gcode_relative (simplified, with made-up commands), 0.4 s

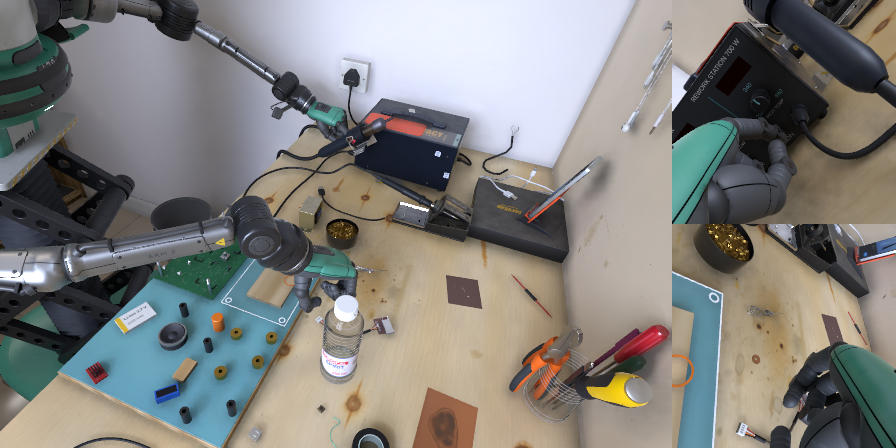R 624 -329 47, 12 -18 -98, 82 57 0, 8, tips 17 31 106, 18 63 108, 7 43 74, -10 40 66, -21 39 60. L 691 261 10, 41 -3 -91, -80 47 -38, 0, tips 33 -78 95, 28 -107 122, 5 -40 64, -9 -38 59, -22 -37 54. Base. Camera 577 -736 558, 9 76 -64, 100 -6 7

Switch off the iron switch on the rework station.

T1 G91 G1 X0.0 Y0.0 Z0.0 A0.0 B0.0 C0.0 S8.1
T2 G91 G1 X8.9 Y-4.6 Z0.4
T2 M100 (index) 0.0 -1.1 0.2
M100 (base) -0.3 0.2 0.0
